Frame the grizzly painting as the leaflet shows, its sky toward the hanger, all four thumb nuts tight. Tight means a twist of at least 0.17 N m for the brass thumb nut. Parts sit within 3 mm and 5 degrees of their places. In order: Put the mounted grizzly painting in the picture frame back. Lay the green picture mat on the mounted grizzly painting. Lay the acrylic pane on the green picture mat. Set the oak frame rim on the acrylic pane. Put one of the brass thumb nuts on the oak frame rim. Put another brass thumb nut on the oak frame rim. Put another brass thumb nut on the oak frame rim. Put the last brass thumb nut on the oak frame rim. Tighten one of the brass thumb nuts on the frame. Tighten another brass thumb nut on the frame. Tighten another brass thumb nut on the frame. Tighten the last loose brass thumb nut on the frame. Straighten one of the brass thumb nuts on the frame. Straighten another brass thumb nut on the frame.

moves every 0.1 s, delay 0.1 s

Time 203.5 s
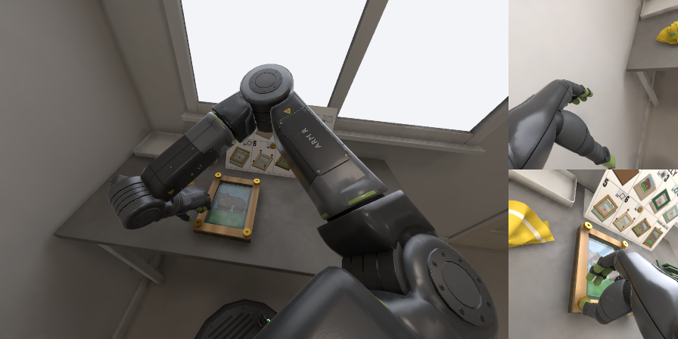C545 R463615318500600500543500590031t514524624i524570625m506570625r490541566l479540559e511534333 L380549223500600500558500418096t515512623i521394624m504394625r487393622l472396602e413527132 E464540

R504501497500481500500
R503500497500481500500
R503501496500481500500
R503501496500481500500
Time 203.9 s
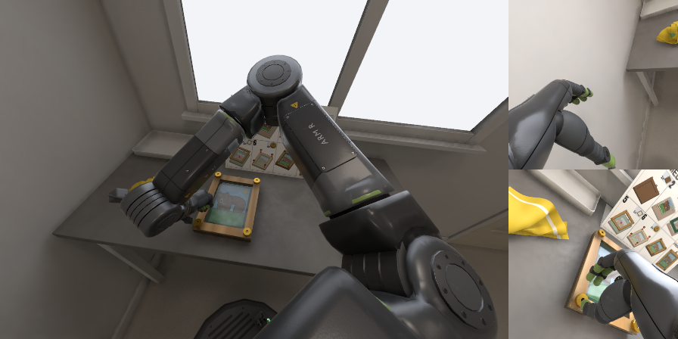C545 R464615316500600500518500598031t514524624i524570625m506570625r490541566l479540559e514531334 L380548223500600500558500418096t515512623i521394624m504394625r487393622l472396602e413527132 E464541

R503501497500482500500
R503501497499484500500
R503502497500488500500
R503502498500492500500
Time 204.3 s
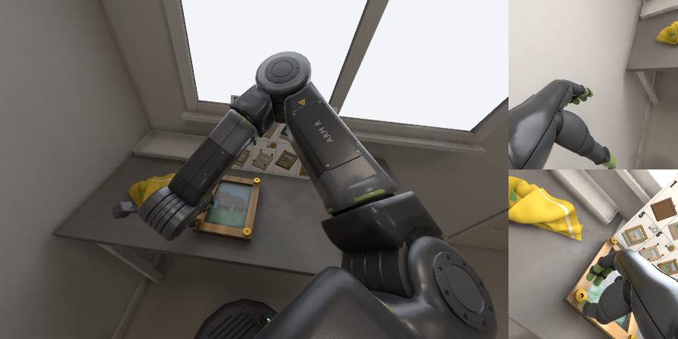C545 R465616315500600500496500600031t514524624i524570625m506570625r490541566l479540559e518530335 L380548223500600500558500418096t515512623i521394624m504394625r487393622l472396602e413527132 E464541

R502501499
hold
hold
R500507500
R500514501
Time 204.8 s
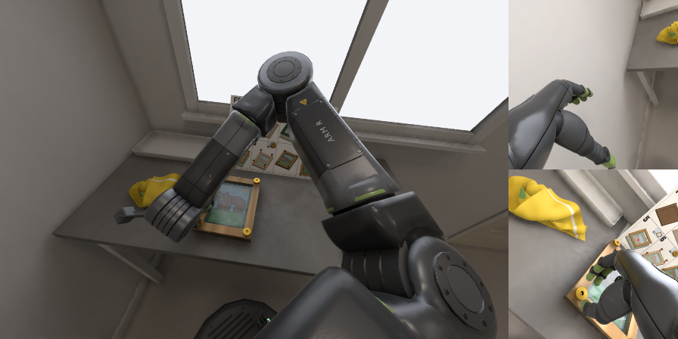C545 R465616314500600500492500600031t514524624i524570625m506570625r490541566l479540559e518531335 L380548223500600500558500418096t515512623i521394624m504394625r487393622l472396602e413527132 E464541

R500517501
R500513501
R500508500
hold
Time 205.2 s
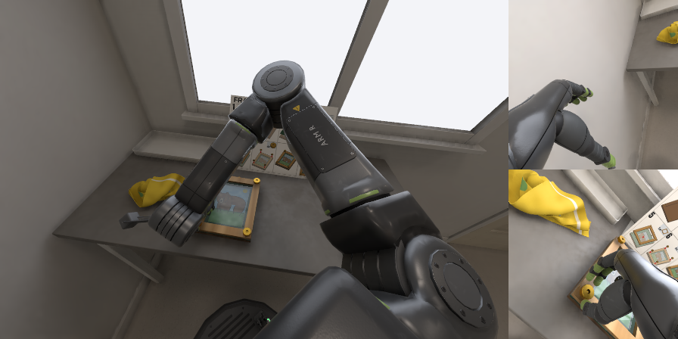C545 R465622314500600500492500600031t514524624i524570625m506570625r490541566l479540559e516535335 L380548223500600500558500418096t515512623i521394624m504394625r487393622l472396602e413527132 E464541

R501500500
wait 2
R501499501
R501499502t501502501i500497500m500497500
Rt501504501i500495500m500495500
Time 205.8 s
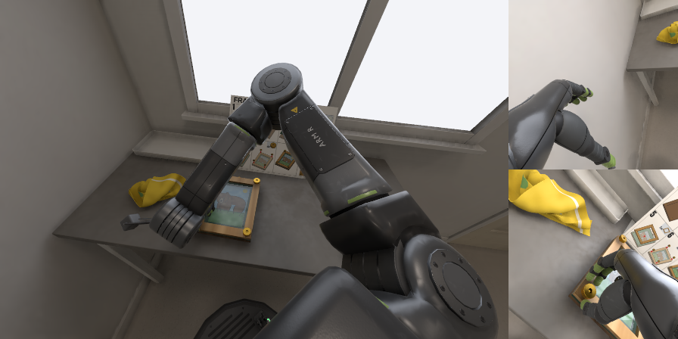C545 R465623314500600500492500600031t515524624i524570625m506569625r490541566l479540559e516535335 L380548223500600500558500418096t515512623i521394624m504394625r487393622l472396602e413527132 E464541

Rt500504500i500494500m500495500
Rt500506500i500494500m500495500
Rt500501500i500494500m500495500
Ri500494500m500495500
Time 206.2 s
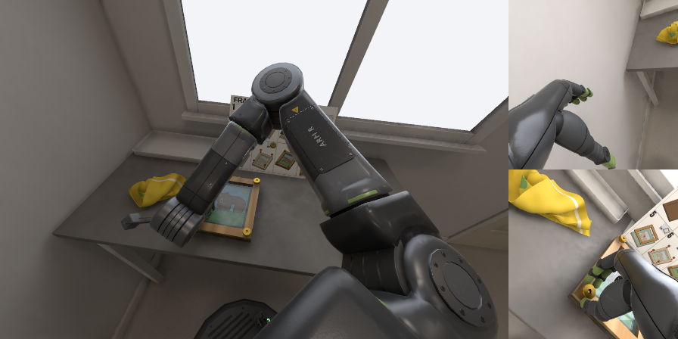C545 R465623314500600500492500600021t515527625i524562626m506563625r490541566l479540559e516535336 L380548223500600500558500418096t515512623i521394624m504394625r487393622l472396602e413527132 E464541

Ri500498500m500495500
Rt500506499i499498499m500499499
Rt501512497i499496498m500498498r500500499l500500499
Rt501517496i499494498m500496498r500500497l500500497
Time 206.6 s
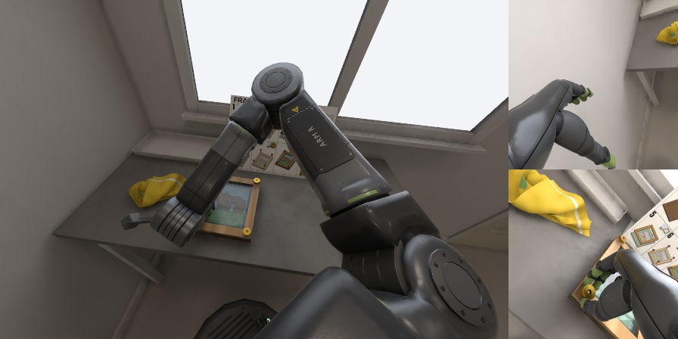C545 R465623314500600500492500600019t515527625i524560626m506561625r490541566l479540559e516535335 L380548223500600500558500418096t515512623i521394624m504394625r487393622l472396602e413527132 E464540

R501499500500503500500t501515496i499493498m500495498
R501499501500522501500m500494498r500500497l501500498
R501500501500543501500r500500497l501501498e477513492
R501500501500556500500t502514496m499494497l500500498
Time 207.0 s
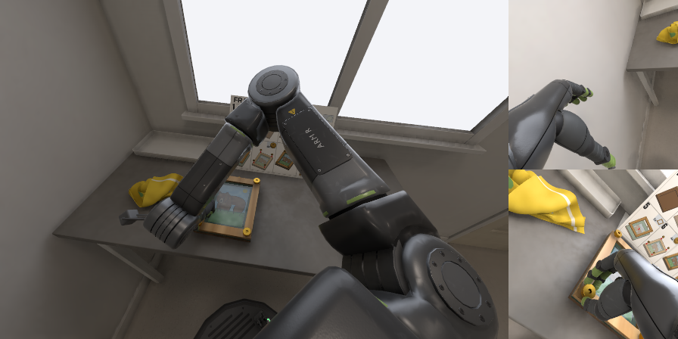C545 R465623314499600500521500598017t514528625i524560626m507560625r490540562l479540556e512538334 L380548223500600500558500418096t515512623i521394624m504394625r487393622l472396602e413527132 E464541

R501499501500557499500t503516495i498493497m499493497r500500497l500500498
R501499501499558500500t503516496l500500498
R501499502500558500500m500494498r500501497l500501498
R501499502500558500500t504515496l500501498e497515500
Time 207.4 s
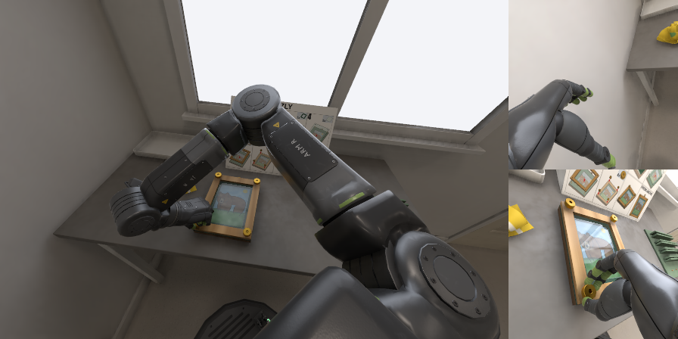C545 R465623314500600500585500552016t513528624i524559625m506560625r490541559l479540553e507546333 L380549223500600500558500418096t515512623i521394624m504394625r487393622l472396602e413527132 E464541

R501499502500558500500
R500499502500559500500t505516496i499493498m500494497r499501498l500501499
R501499502500558500500
R501499502500558501500
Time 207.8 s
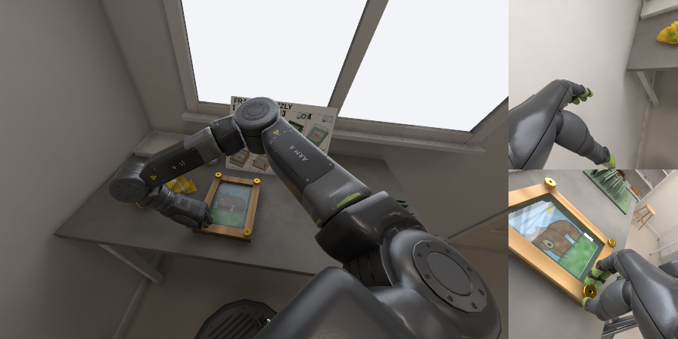C545 R465623314501600500597500475016t513529624i524559625m506560625r490542556l478542551e509551335 L380549223500600500558500419096t515512623i521394624m504394625r487393622l472396602e413527132 E464541

R501499502500558501500e528505513
R502499502500559501500
R502499502500559500500
R502499502500558501500
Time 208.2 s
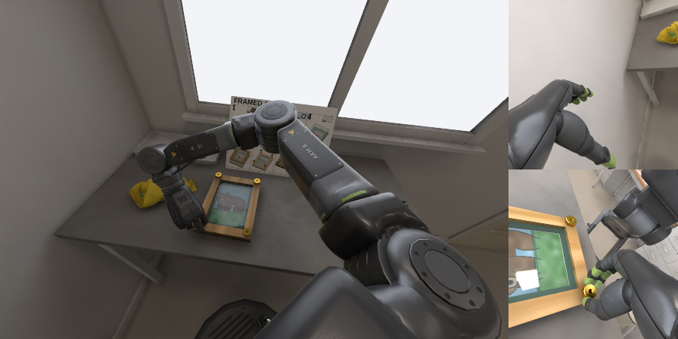C545 R465623314501600500548500412016t513529624i525560625m506561625r490542556l478542551e522553340 L380549223500600500558500418096t515512623i521394624m504394625r487393622l472396602e413527132 E464541

R502499502500558501500t506515496m500493497r500501499
R502499502500559501500e552494509
R502499502500558501500
R502499502500558501500
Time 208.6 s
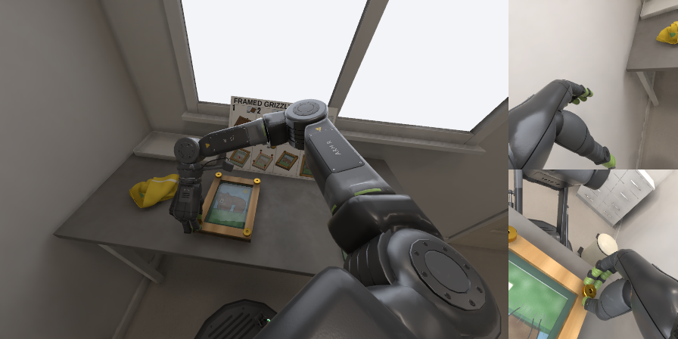C545 R465623314501600500470500405016t514530624i525560625m506561625r490543556l478542551e541552343 L380549223500600500558500418096t515512623i521394624m504394625r487393622l472396602e413527132 E464540

R502499502500554501500i497491497m500492497
R502499501500535501500
R502498500500515502500
hold
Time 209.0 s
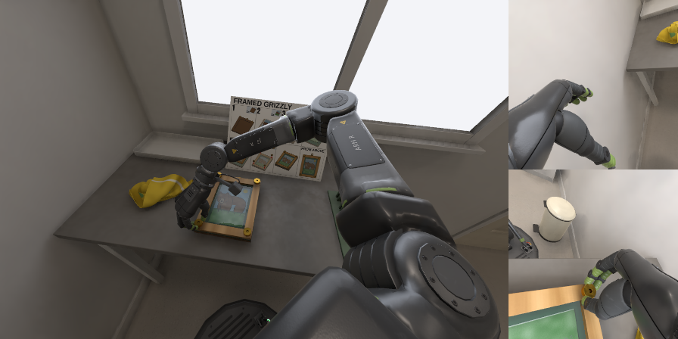C545 R465623314500600499427500432016t515530624i524561626m506561625r490543556l478542551e551547343 L380549223500600500558500418096t515512623i521394624m504394625r487393622l472396602e413527132 E464541

R501499501
Rt503509498i499492498m500494498
Rt501505499i499496499m500497499
R501499501500500500500t499500500i500499500m500500499
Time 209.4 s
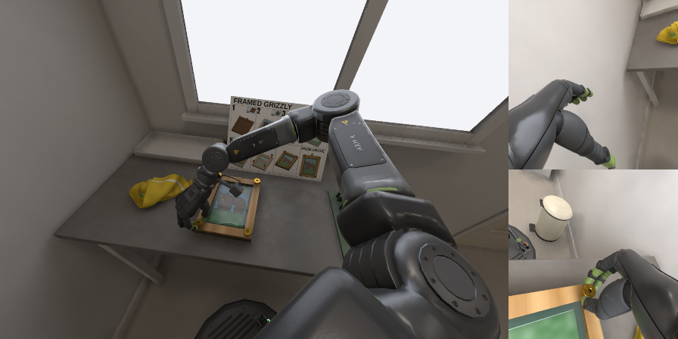C545 R465623315500600500426499432019t515528625i524562626m506562625r490543556l478542551e552547343 L380549223500600500558500418096t515512623i521394624m504394625r487393622l472396602e413527132 E464541

Rt500499500i500501500m500501500
Rt500499500i500501500m500501500
Rt500498500i499502500m500502500
R501499500t500498500i499503500m500503500
Rt500495500i499508499m500508500r500500503l500498502
Rt500497500m500506500r500499504l501498503
Ri500504500r500498507l501498506
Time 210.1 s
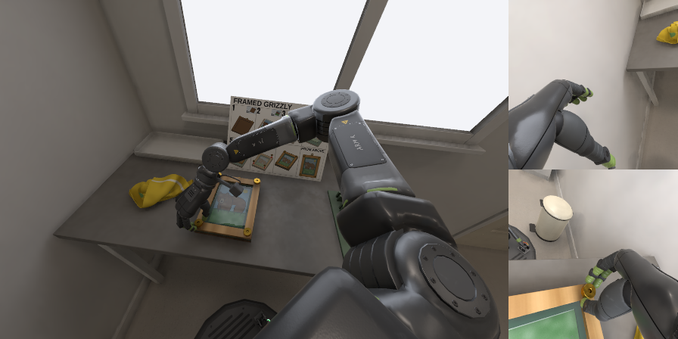C545 R465623314500600500426499432029t515524625i523568626m506568626r490542557l478541552e552547343 L380549223500600500558500418096t515512623i521394624m504394625r487393622l472396602e413527132 E464541

hold
R501500501500488500500r500500503
R501501501501466500500r500500502l500500502
R501501500500448500500r500500502l500500502
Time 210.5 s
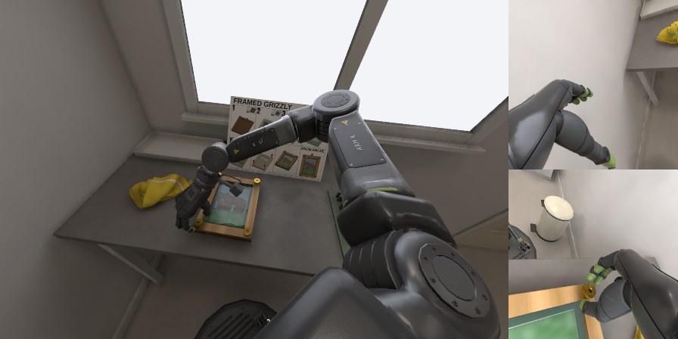C545 R465623315500600500434500425032t515524625i523570626m506570626r490541563l479539558e549550343 L380549223500600500558500418096t515512623i521394624m504394625r487393622l472396602e413527132 E464541

R500500499500439500500
R500499499500438500500r500500502e444506494
R500499500500437500500
R501499500500437499500
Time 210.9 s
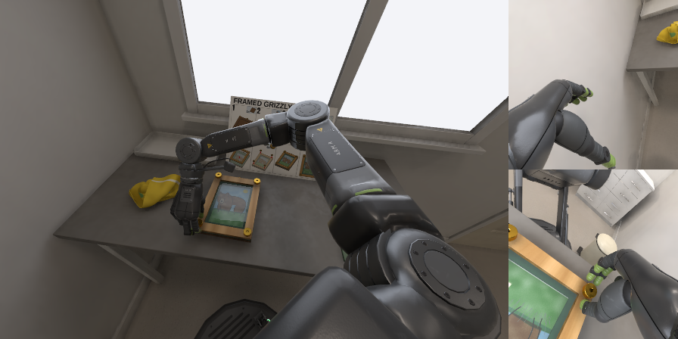C545 R465624314499600500511500401032t515524625i523570626m506570626r490541566l479539559e529553342 L380549223500600500558500419096t515512623i521394624m504394625r487393622l472396602e413527132 E464541

R501500500501437499500
R501499500501437500500
R501499500501438500500
R501499500501438499500e471488486
